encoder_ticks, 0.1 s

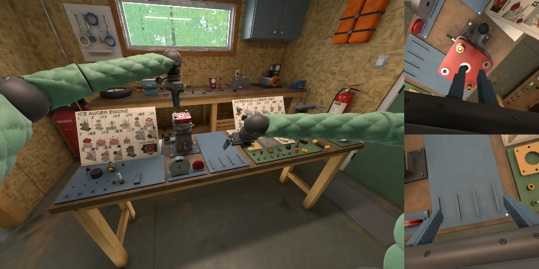R joints 114 73 -114 136 -119 70 -111, 648 -336 126, 57 0 -82, -1 -100 0, 106. L joints 105 15 -89 75 -78 98 -7, 862 -77 292, 0 0 -100, 93 37 0, 21. Torso joints 524. Base. Camera 150 -28 518, 83 -22 -50, -26 -97 0
3348,2882,749,3599,693,2841,789,106,3245,2215,1039,2902,1165,3165,1974,21,524,0,0,2048

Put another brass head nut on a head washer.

3348,2882,749,3599,693,2841,789,106,3247,2253,1035,2951,1176,3162,2091,22,524,0,0,2048
